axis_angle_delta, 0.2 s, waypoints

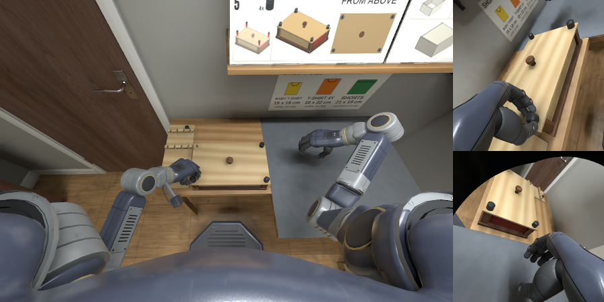R 416 -337 148, 0 0 -100, 38 92 0, 42, tips 15 18 124, 21 75 126, 4 76 126, -13 76 122, -27 78 110. L 324 135 107, 2 -4 -100, -76 65 -4, 14, tips 15 -33 124, 24 -62 125, 6 -62 125, -11 -43 56, -22 -42 51. Base. Head 0 60. Camera 99 0 724, 50 0 -87, 0 -100 0

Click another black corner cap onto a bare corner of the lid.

right position: 0.0 0.0 0.0; gripper: 4.2; thumb: 0.0 0.0 0.0; middle: 0.0 0.0 0.0; ring: 0.0 0.0 0.0; little: 0.0 0.0 0.0
left position: 0.0 0.1 -0.3; gripper: 0.0; thumb: 0.1 -1.2 -0.4; index: -0.1 0.6 -0.2; middle: 0.0 0.6 -0.2; ring: 0.0 0.0 0.0; little: 0.0 0.0 0.0
base: 0.0 0.0 0.0
